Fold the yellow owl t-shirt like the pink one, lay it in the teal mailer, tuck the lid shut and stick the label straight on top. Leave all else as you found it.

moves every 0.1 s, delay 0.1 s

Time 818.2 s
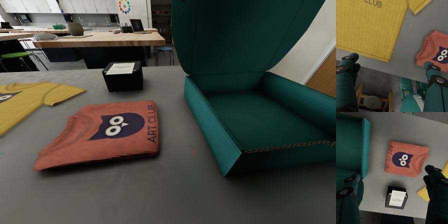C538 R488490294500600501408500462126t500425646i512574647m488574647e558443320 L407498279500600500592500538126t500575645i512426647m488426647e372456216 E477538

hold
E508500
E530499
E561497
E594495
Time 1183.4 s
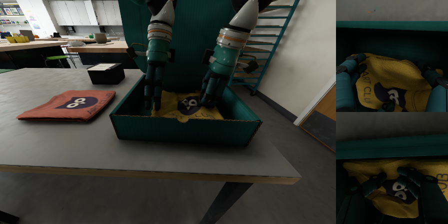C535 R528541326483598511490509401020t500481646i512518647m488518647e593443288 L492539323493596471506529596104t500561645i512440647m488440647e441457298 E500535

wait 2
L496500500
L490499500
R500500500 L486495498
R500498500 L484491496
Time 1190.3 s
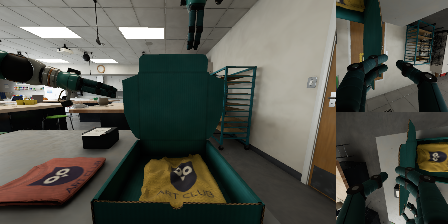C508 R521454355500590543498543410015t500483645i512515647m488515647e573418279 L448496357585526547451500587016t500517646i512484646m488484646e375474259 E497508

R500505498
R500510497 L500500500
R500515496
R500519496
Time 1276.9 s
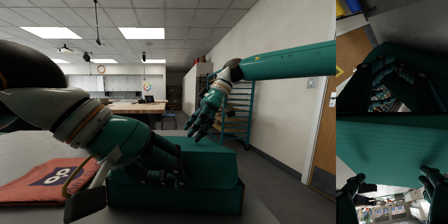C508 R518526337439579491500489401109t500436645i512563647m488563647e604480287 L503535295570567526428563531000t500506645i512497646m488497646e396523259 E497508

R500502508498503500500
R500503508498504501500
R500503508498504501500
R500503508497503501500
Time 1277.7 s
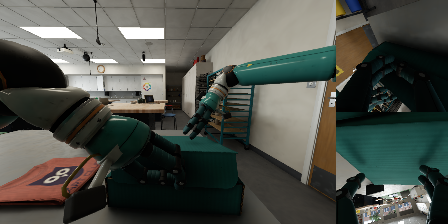C508 R518528345437577491491481402109t500436645i512563647m488563647e599483289 L503535295570567526428563531000t500506645i512497646m488496646e396523259 E497508

R500503508498503500500
R500503507498503500500
R500503507498503501500
R501503507498502501500
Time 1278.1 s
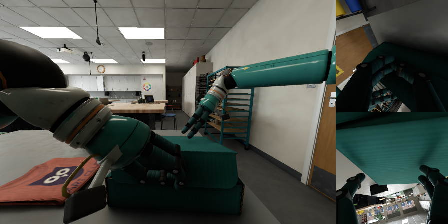C508 R517529348436576491487478403109t500436645i512563647m488563647e597483290 L503535295570567526428563531000t500506645i512497646m488496646e396523259 E497508

R501503507498502500500
R500502506499503500500
R499502506499503501500
R500503506498502501500
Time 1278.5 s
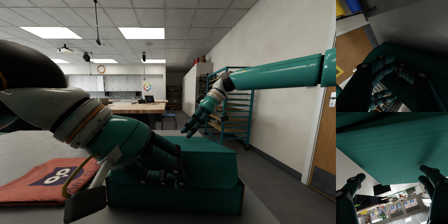C508 R518530350435576492484475404109t500436645i512563647m488563647e595484291 L503535295570567526428563531000t500506645i512497646m488496646e396523259 E497508

R500503505498502500500
R500502505499502500500
R500502505499502500500
R500502504
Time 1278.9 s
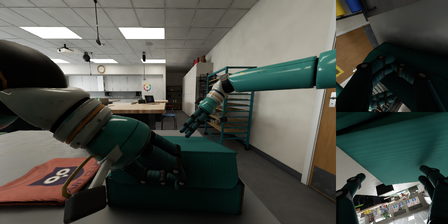C508 R518531353434575492481473406109t500436645i512563647m488563647e593485292 L503535295570567526428563531000t500506645i512497646m488497646e396523259 E497508

R500501503499501501500
R500501502
hold
R500500500
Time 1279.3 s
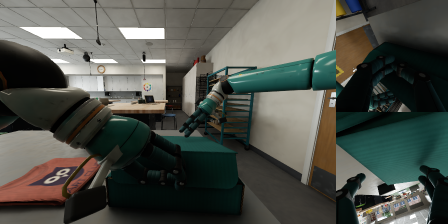C508 R518532354433574492480471406109t500436645i512563647m488563647e592486292 L503535295570567526428563531000t500506645i512497646m488497646e396523259 E497508

hold
R500500501500501499500
R499501502498503499500
R498502503496505500500
R496504505493507499500
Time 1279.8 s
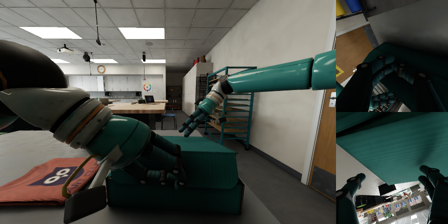C508 R517532355434575493477471407109t500436645i512563647m488563647e591485293 L503535295570567526428563531000t500506645i512497646m488497646e396523259 E497508

R495505506491510499500
R494506505490511499500
R495508504491511499500
R496507503493509499500
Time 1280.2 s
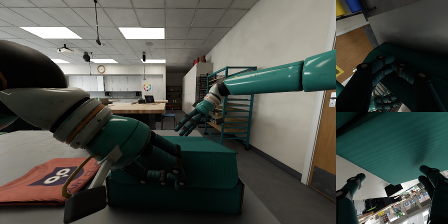C508 R515534357433574492465460415109t500436645i512563647m488563647e587486294 L503535295570567526428563531000t500506645i512497646m488496646e396523259 E497508

R497505502494507499500
hold
hold
hold
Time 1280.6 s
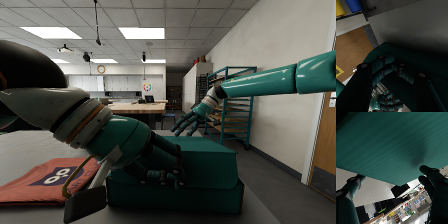C508 R514536358433574492456453423109t500436645i512563647m488563647e585487295 L503535295570567526428563531000t500506645i512497646m488496646e396523259 E497508

R500500499
hold
R500501498
R500500497
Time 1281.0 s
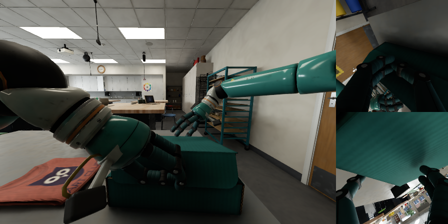C508 R514536357433574492457453423109t500436645i512563647m488563647e586487295 L503535295570567526428563531000t500506645i512497646m488497646e396523259 E497508

R500500496 L500499500
R500500496
R500501496 L500498500
R500500496 L500497501i500502499m500504499
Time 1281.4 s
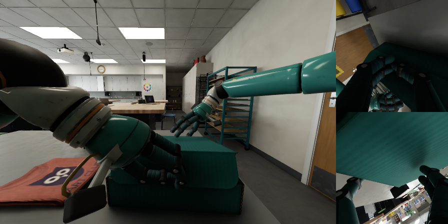C508 R514536355433574492457453423109t500436645i512563647m488563647e588487294 L503535295570567526428563531000t500506645i512497646m488497646e396523259 E497508

R500500497 L500496501
R500501497 L500496500
L500497500
R500500498
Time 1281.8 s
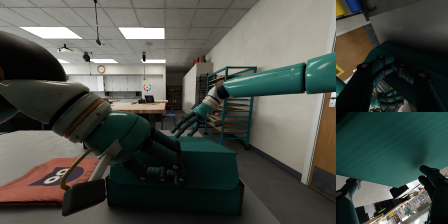C508 R514536354433574493457453423111t500435645i512563647m488563647e589487293 L503533295570567526428563531000t500506645i512497646m488498646e396523260 E497508

hold
Rt500502501
hold
Rt500503501
hold
R499500499
R499500498t500504501 L501499501
R500501496
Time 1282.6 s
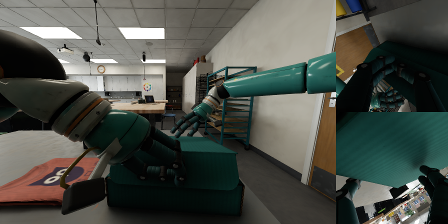C508 R514536354433574493456453423111t500434645i512563647m488563647e589486293 L503533295570567526428563531000t500506645i512497646m488498646e396523260 E497508

R500501495 L500499500
R499500495t500505501 Lm500501499
R499500495
R499501494t500506501
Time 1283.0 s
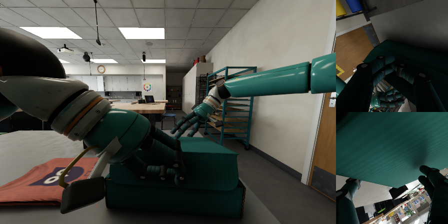C508 R514536353434574493456454423112t500434645i512563647m488563647e591486293 L503533294570567526428563531000t500506645i512497646m488497646e396522260 E497508

R499501495
R499500495 L501498502
R499500496t500506502 L500497502
R499501496t500507502 L500496502
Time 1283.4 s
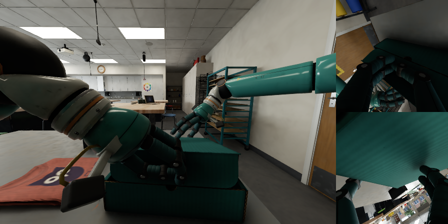C508 R514536351434574493456454423112t500434645i512563647m488563647e592486292 L503532295570567526429563531000t500506645i512497646m488497646e396522261 E497508

L500496502
R499501497t500508501
L500499502
L500499502
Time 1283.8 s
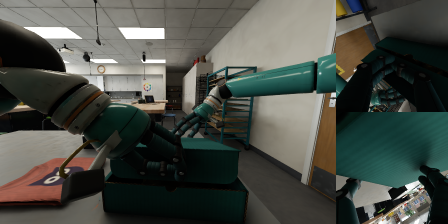C508 R514536351434574493456454423111t500435645i512563646m488563647e593486292 L503531295570567526429563531000t500506645i512497646m488497646e396522261 E497508

R499500497t500508501
hold
Rt500508502
hold
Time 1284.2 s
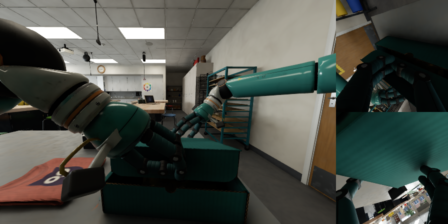C508 R514536350433574493456454423111t500436646i512564646m488563647e593486292 L503531295570567526429563531000t500506645i512497646m488497646e397521262 E497508

Ri500499501
Ri500498501
L501501502
R499501498500500500500 L501502503
L500503503
R499501498501500500500 L500504503
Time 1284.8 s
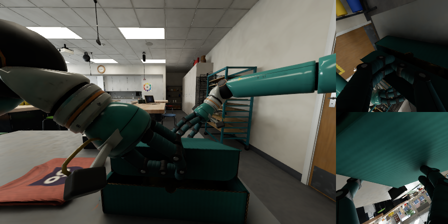C508 R514536350433574493456454423110t500436646i512564647m488563647e593486291 L503531295570567526429563531000t500506645i512497646m488497646e397522262 E497508

L500505503
R499502498501500500500i500497500 L501505502m500502500
R498502498502500500500 L501505502
Rt500507501 L500504502e499498500
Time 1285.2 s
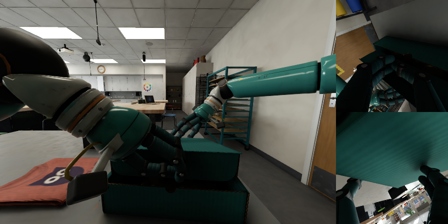C508 R514536350433574495456456422110t500436646i512564646m488563647e595486291 L503533296570567526429563531000t500506645i512497646m488497646e397522261 E497508

R499501498501500500500 L500504502
R499501498
Ri500497501
hold
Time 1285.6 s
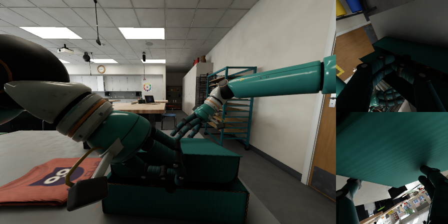C508 R514537350433574496456457421110t500436646i512563646m488563647e595486291 L503534296570567526429563531000t500506645i512497646m488497646e396522261 E497508

hold
R499501498 L500502502
R499502498501500499500 L500503501
R499502498502500499500i500497501 L500504501
R499502498502500500500t500507501 L501505501
R499502498502500500500i500496501 L501505500
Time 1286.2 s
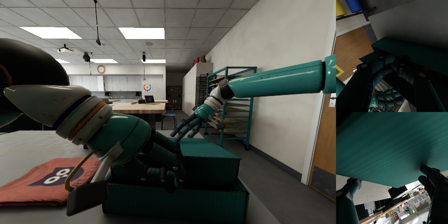C508 R514537350434575497456458420110t500436646i512563646m488563647e596486290 L503535295570567526429563531000t500506645i512497646m488497646e396523260 E497508

R499502498502500500500 L500505500500500500500
R499502498502500499500 L500505500
R499502497503499499500 L500505500
L500504499
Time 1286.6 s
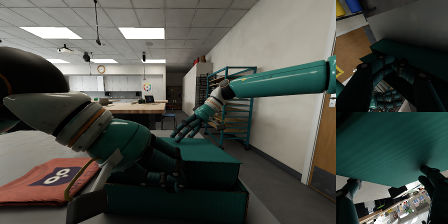C508 R514537350434575500456461419109t500437646i512563647m488563647e597486290 L503537295570567526429563531000t500506645i512497646m488497646e396524259 E497508

R499502498
R499502498501500500500
Rt500506501
hold
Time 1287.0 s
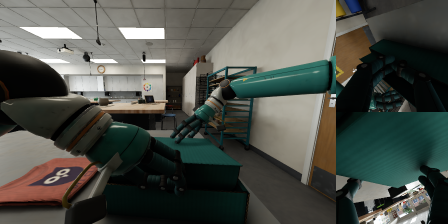C508 R514537350434575501456462419109t500437646i512563646m488563647e597486289 L503538294570567526429563531000t500506645i512497646m488497646e396524258 E497508

hold
R499502498501500499500 L500500499
R499502498502500499500t500505501 L499500497
R499503498503500499500i500495501 L499500495
R499504498504500499500 L498500494
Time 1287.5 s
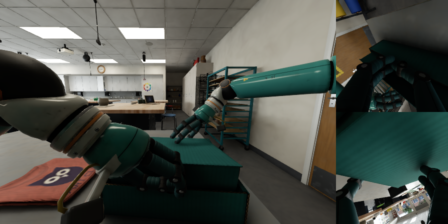C508 R514537349434575502456463418109t500437646i512564646m488563647e598486289 L503538293570567526429563531000t500506645i512497646m488497646e396524258 E497508

R499504498504499499500 L497499493
R500504499504499499500t500504500 L496497492
R500504499504500500500t500503500 L496496493
Rt500502500i500494502 L497495494
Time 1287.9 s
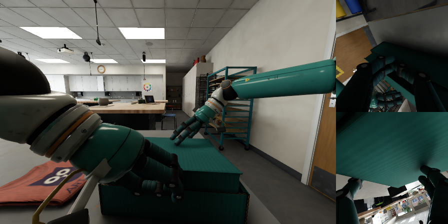C508 R514538349434575505456467416108t500439646i512564646m488563647e599486289 L502537290570567526428563531000t500506645i512497646m488497646e394525256 E497508

R500503499503500499500t500501500 L496495495
R500504499504500499500 L495494496e498501497
R500503499504500499500t500500501 L494494497e500504495
R500503499503500499500i500494501 L494494498e500504495
